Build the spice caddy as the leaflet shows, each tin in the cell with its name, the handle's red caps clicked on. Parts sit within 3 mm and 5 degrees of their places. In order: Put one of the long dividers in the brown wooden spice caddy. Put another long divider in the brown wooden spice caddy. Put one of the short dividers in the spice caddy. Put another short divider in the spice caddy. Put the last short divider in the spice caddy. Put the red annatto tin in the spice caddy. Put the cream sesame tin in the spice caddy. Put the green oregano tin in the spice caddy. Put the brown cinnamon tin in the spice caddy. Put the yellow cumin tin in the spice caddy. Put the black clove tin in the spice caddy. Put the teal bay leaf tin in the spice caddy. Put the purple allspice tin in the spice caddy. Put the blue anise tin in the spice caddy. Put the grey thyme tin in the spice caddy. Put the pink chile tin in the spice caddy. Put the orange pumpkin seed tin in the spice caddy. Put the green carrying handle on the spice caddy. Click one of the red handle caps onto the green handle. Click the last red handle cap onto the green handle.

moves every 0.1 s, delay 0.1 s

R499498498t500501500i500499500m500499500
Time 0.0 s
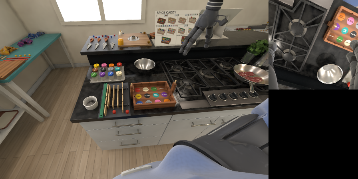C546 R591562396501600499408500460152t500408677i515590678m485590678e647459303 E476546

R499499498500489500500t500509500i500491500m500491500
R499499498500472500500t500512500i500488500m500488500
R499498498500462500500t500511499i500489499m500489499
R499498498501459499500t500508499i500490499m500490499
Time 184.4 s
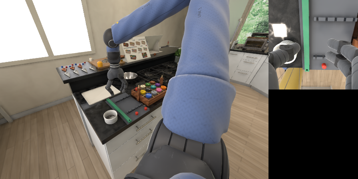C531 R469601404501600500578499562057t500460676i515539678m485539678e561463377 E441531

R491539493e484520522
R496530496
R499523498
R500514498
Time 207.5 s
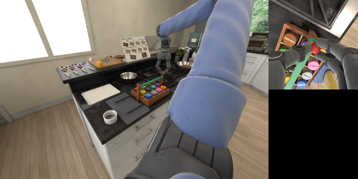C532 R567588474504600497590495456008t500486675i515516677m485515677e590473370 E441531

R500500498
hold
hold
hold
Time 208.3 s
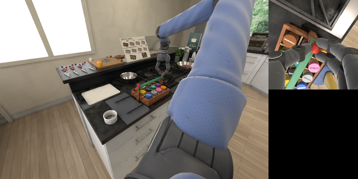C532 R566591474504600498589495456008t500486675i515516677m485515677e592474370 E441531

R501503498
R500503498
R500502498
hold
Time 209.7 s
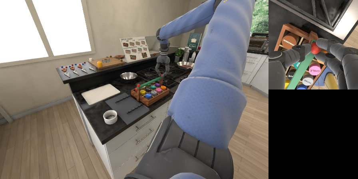C531 R566594474504600499590496456007t500485675i515515677m485514676e593476371 E441531

R500503498
R500500498
R501497498
R501496498
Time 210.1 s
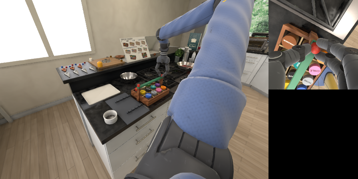C531 R566594474504600499590496456007t500485675i515516677m485514676e592476371 E441531

R501496498
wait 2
Rt500512495i500490497m500491497
R501498498t500501500i500499500m500499500
Rt500499500i500501500m500501500
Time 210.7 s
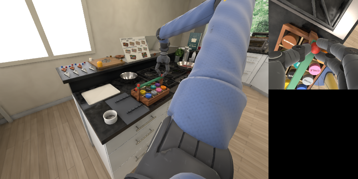C532 R566593474504600498590496456008t500485675i515516677m485515677e593475370 E441531

R500497498t500498500i500503500m500503500
R500492498t500497499i500504499m500504499
R500484498t500492500i500508500m500509500e495500503
R500474497t500481500i500517500m500517501e493495500
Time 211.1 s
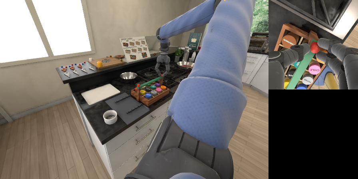C532 R566591474504600498590496456016t500481676i515520677m485518676e592474369 E441531

R499466495t500480501i500518501m500519502e491489497
R498459488m500514501e492483491
R496458480t500494500e495481485
R496464476e498483484
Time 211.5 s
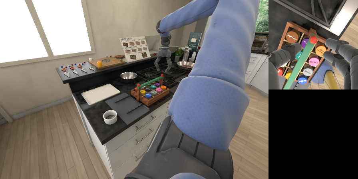C532 R565577470504600499589496456054t500461677i515538678m485537678e591465362 E441531

R496472477e499488487
R497481482e499493493
R498488488e498497498
R499494494e498500503
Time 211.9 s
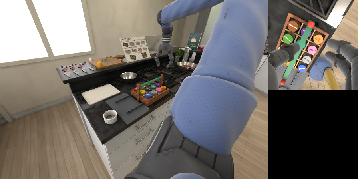C531 R564566463504600499590496456056t500460676i515539678m485539678e592460356 E441531

Re497502505
hold
hold
hold
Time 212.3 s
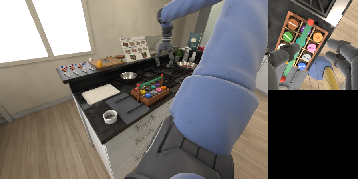C532 R563565462504600499589496456056t500460676i515539678m485539678e591459355 E441531

hold
R500498498
hold
hold
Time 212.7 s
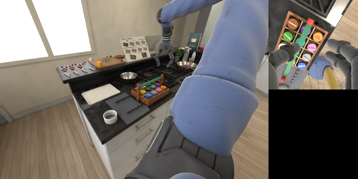C532 R563565462504600499589496456056t500460676i515539678m485539678e591459355 E441531

hold
hold
hold
hold
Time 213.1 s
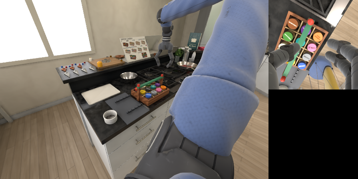C532 R563565462504600499589496456056t500460676i515539678m485539678e591459355 E441531

done
